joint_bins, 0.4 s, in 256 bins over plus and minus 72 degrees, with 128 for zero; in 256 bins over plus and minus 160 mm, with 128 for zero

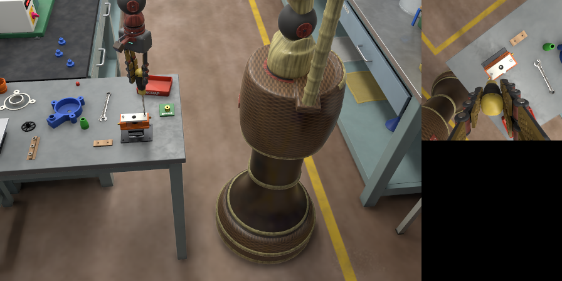R joints -19 7 29 94 1 47 131, 547 184 1127, 3 2 -100, 93 -37 2, 31. Torso joints 338. Base. Camera 232 1213 1974, 5 -67 -74, -100 -9 2

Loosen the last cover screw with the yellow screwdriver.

128 129 128 128 128 128 88 1 128 128 128 128
